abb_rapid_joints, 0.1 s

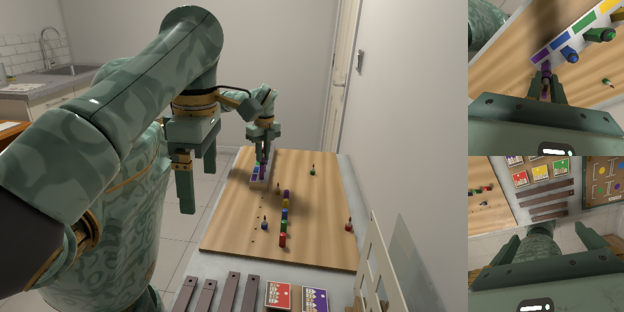R joints 157 40 -87 107 -96 140 -157, 377 -164 341, 0 0 -100, 0 -100 0, 110. L joints 121 82 -84 122 150 -132 40, 423 385 129, 0 0 -100, 76 65 0, 18. Torso joints 163. Base. Camera 512 -562 590, -18 88 -43, 98 19 -1
T_ROB_R: MoveAbsJ [156.7,39.6,-87.2,106.6,-95.8,140.1,-157.4], vmax, fine, tool0;
T_ROB_R: g_MoveTo 110.0;
T_ROB_L: MoveAbsJ [120.5,82.4,-83.9,122.2,150.2,-132.3,40.4], vmax, fine, tool0;
T_ROB_L: g_MoveTo 18.1;
Set_torso [163.0];
Set_base [0.0,0.0,0.0];

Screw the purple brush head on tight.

T_ROB_L: MoveAbsJ [117.1,82.5,-80.1,122.3,150.1,-132.6,13.1], vmax, fine, tool0;
T_ROB_L: g_MoveTo 11.0;
Set_base [0.0,0.1,0.0];
